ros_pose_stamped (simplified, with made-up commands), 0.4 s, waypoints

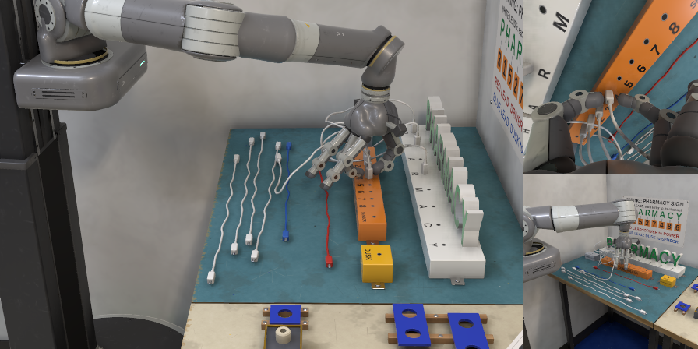R 665 68 851, -6 -2 -100, -79 -61 6, 21, tips 0 -23 158, 30 124 157, 0 21 160, -30 125 157. Base. Camera 768 -1593 1660, -18 88 -44, 98 18 -3
pose: {position: {x: 0.6653, y: 0.0684, z: 0.8507}, orientation: {x: 0.897, y: -0.441, z: -0.023, w: 0.023}}
gripper: {position: 0.0212}
thumb: {thumb_x: 0.0000, thumb_y: -0.0233, thumb_z: 0.1577}
index: {index_x: 0.0303, index_y: 0.1245, index_z: 0.1569}
middle: {middle_x: 0.0000, middle_y: 0.0211, middle_z: 0.1600}
ring: {ring_x: -0.0303, ring_y: 0.1247, ring_z: 0.1568}
base: {forward: 0.0000, left: 0.0000, turn_left: 0.000}

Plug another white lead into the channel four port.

pose: {position: {x: 0.6653, y: 0.0686, z: 0.8795}, orientation: {x: 0.897, y: -0.441, z: -0.023, w: 0.018}}
gripper: {position: 0.0203}
thumb: {thumb_x: 0.0000, thumb_y: -0.0229, thumb_z: 0.1578}
index: {index_x: 0.0303, index_y: 0.1250, index_z: 0.1565}
middle: {middle_x: 0.0000, middle_y: 0.0207, middle_z: 0.1598}
ring: {ring_x: -0.0303, ring_y: 0.1240, ring_z: 0.1575}
